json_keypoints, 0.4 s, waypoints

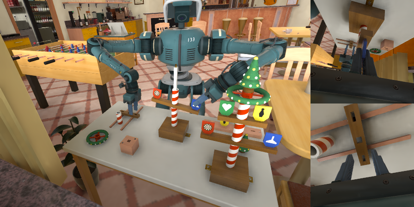R 373 -241 49, -1 -7 -100, -97 25 -1, 40. L 496 98 189, -13 -68 -72, 98 -20 1, 5. Base. Camera 1142 64 550, -85 -19 -49, -19 98 -5
{"right": {"points": [374.4, -233.0, 168.3, 402.2, -249.0, 48.8, 343.6, -233.8, 48.5]}, "left": {"points": [511.8, 180.0, 274.9, 507.9, 95.5, 188.8, 483.5, 100.6, 188.6]}, "base": [0.0, 0.0, 0.000]}

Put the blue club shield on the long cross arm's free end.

{"right": {"points": [374.6, -232.8, 168.3, 402.3, -248.8, 48.8, 343.8, -233.7, 48.5]}, "left": {"points": [508.7, 162.2, 296.7, 504.3, 89.9, 200.5, 484.7, 94.0, 200.4]}, "base": [0.0, 0.1, 0.000]}
